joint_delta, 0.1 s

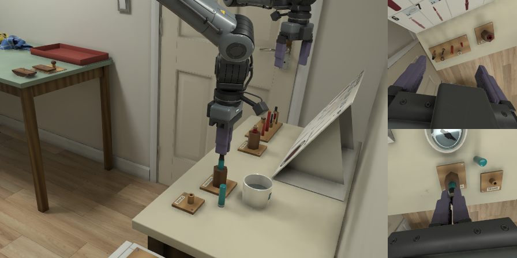R joints 57 23 -106 84 -57 -27 -66, 371 -113 118, 0 0 -100, 54 -84 0, 9. L joints -40 5 -3 140 8 -100 -2, 205 246 273, 0 0 -100, 0 -100 0, 94. Torso joints 787. Base. Camera 992 -581 518, -78 47 -41, 50 87 6

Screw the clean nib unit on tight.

R456512570494470465728491 B500500500
